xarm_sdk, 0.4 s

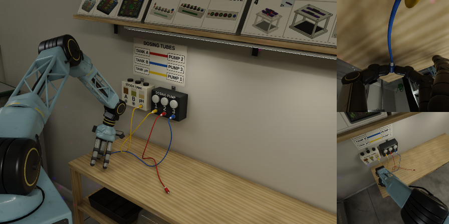R 528 541 839, -39 0 -92, -31 -94 13, 8, tips 0 -19 158, 30 107 169, 0 12 160, -30 107 170. Base. Camera -17 -726 1632, 57 73 -37, 80 -60 5
arm.set_servo_cartesian([528.0, 541.5, 839.4, 171.7, 21.8, -21.3])
arm.set_gripper_position(42)
arm.move_thumb(0.0, -19.3, 157.7)
arm.move_index(30.3, 107.0, 169.4)
arm.move_middle(0.0, 11.6, 160.3)
arm.move_ring(-30.3, 107.2, 169.9)
base.move(0.0, 0.0, 0.0)

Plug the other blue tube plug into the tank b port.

arm.set_servo_cartesian([496.5, 519.0, 834.3, 170.1, 23.8, -18.7])
arm.set_gripper_position(0)
arm.move_thumb(0.0, -14.8, 155.7)
arm.move_index(30.3, 97.8, 174.6)
arm.move_middle(0.0, 4.1, 156.3)
arm.move_ring(-30.3, 96.9, 175.1)
base.move(0.1, 0.0, 0.0)
